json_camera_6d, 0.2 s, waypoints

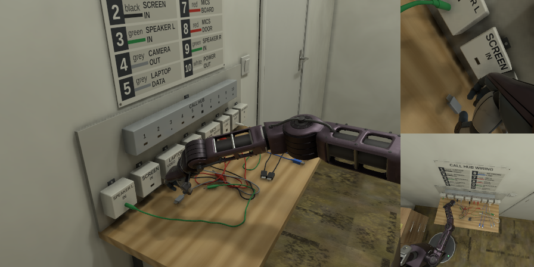R -60 180 923, 20 76 62, -86 -16 48, 13, tips 14 21 91, 14 58 92, 5 37 62, -9 34 56, -18 33 50. Base. Camera 1422, -5 -92 -40
{"arm": {"position": [-0.060, 0.180, 0.923], "rotation": [-0.464, 0.628, -0.625, -0.863, -0.162, 0.479], "gripper": 0.013, "thumb": [0.014, 0.021, 0.091], "index": [0.014, 0.058, 0.092], "middle": [0.005, 0.037, 0.062], "ring": [-0.009, 0.034, 0.056], "little": [-0.018, 0.033, 0.050]}, "base": [0.000, 0.000, 0.000]}

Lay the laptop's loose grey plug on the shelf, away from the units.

{"arm": {"position": [-0.062, 0.193, 0.940], "rotation": [-0.486, 0.625, -0.611, -0.849, -0.171, 0.500], "gripper": 0.013, "thumb": [0.013, 0.021, 0.091], "index": [0.014, 0.058, 0.092], "middle": [0.005, 0.037, 0.062], "ring": [-0.009, 0.034, 0.056], "little": [-0.017, 0.033, 0.049]}, "base": [0.000, 0.000, 0.000]}
